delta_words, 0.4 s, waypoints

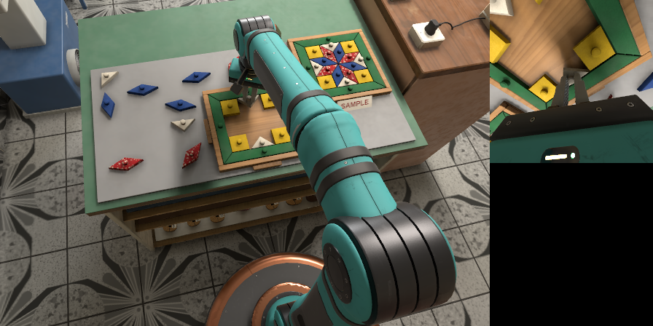R 50 774 563, 0 100 0, -97 0 24, 12. Base. Camera 815, 4 91 41, 100 -5 0

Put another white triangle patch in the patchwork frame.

R down 1 away 1 open 12 B500500500
